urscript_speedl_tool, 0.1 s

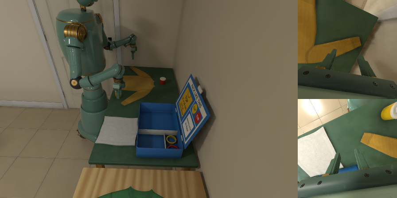R -184 686 961, -1 100 0, 16 0 99, 40. L -144 685 1714, -1 100 0, -13 0 99, 61. Base. Camera 1597, 3 59 80, 100 -5 0

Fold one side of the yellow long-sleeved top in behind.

speedl(in_tool([-0.003, 0.000, 0.089, 0.00, 0.00, 0.00]), a=5) # right
rq_move(162) # right
speedl(in_tool([-0.003, 0.000, 0.097, 0.00, 0.00, 0.00]), a=5) # left
rq_move(114) # left
set_base([0.000, 0.000, 0.00])
